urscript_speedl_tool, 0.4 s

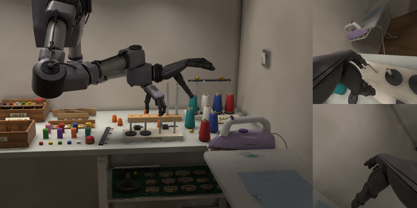R 155 285 1344, 82 57 -10, 58 -81 10, 96, tips 15 -12 123, 26 105 124, 5 106 125, -16 106 122, -40 102 103. L -6 573 1946, 1 100 0, -82 1 57, 69, tips 15 -4 125, 24 -88 127, 5 -87 126, -11 -40 66, -27 -38 59. Base. Camera 704, 0 26 96, 100 -1 0

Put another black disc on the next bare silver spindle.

speedl(in_tool([0.000, 0.000, 0.000, 0.00, 0.00, 0.00]), a=5) # right
rq_move(0) # right
set_thumb([0.000, 0.000, 0.000]) # right
set_index([0.000, 0.000, 0.000]) # right
set_middle([0.000, 0.000, 0.000]) # right
set_ring([0.000, 0.000, 0.000]) # right
set_little([0.000, 0.000, 0.000]) # right
speedl(in_tool([-0.060, 0.191, 0.045, 0.00, 0.00, -0.26]), a=5) # left
rq_move(47) # left
set_thumb([0.000, 0.000, 0.000]) # left
set_index([0.000, -0.004, -0.002]) # left
set_middle([0.000, -0.006, 0.000]) # left
set_ring([0.000, 0.000, 0.000]) # left
set_little([0.000, 0.000, 0.000]) # left
set_base([0.000, 0.000, 0.000])
